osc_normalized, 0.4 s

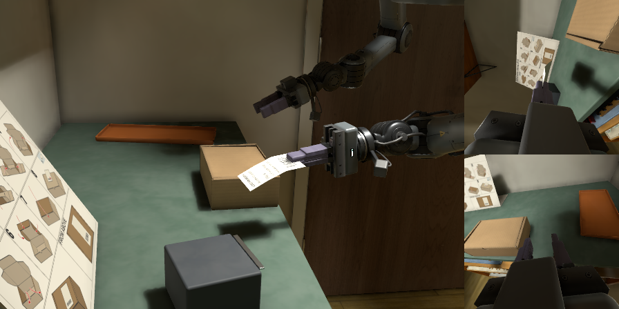R 372 -197 940, 91 12 -41, 13 -99 0, 40. L 410 206 941, 99 11 -14, -13 -1 -99, 0. Base. Camera 691 1007 1242, -18 -93 -33, -98 19 2

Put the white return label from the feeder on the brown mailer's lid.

[0.000, 0.000, 0.000, 0.000, 0.000, 0.000, 0.14, 0.042, -0.560, -0.019, 0.000, 0.036, -0.084, 1.00, 0.000, 0.000, 0.000]
